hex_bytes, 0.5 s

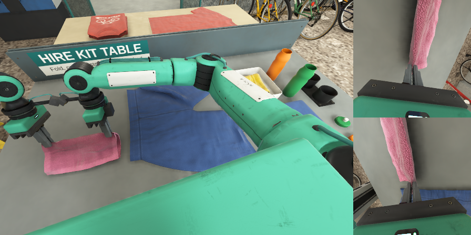R -245 465 261, 7 95 -30, -18 31 93, 4. L -443 465 222, 6 95 -32, 18 -32 -93, 4. Base. Camera 545, 0 82 58, 100 0 0

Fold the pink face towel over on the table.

802A388C391B7FF7F8FFF8025CC8B56EC8047FDFFF800800800
